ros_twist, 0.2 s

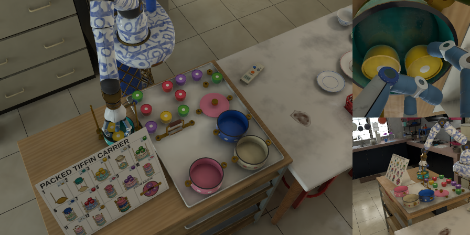R 465 -261 62, 20 -10 -97, 89 -40 22, 48, tips 0 29 102, 30 14 147, -31 15 147. Base. Camera 1308 -420 1419, -49 25 -84, 46 89 -1

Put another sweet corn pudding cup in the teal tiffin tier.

twist: {linear: {x: 0.003, y: -0.001, z: -0.040}, angular: {x: 0.00, y: 0.00, z: 0.00}}
gripper: {position: 0.033}
thumb: {thumb_x: 0.000, thumb_y: 0.000, thumb_z: 0.000}
index: {index_x: 0.000, index_y: 0.000, index_z: 0.000}
middle: {middle_x: 0.000, middle_y: 0.000, middle_z: 0.000}
cmd_vel: {linear: {x: 0.000, y: 0.000}, angular: {z: 0.00}}
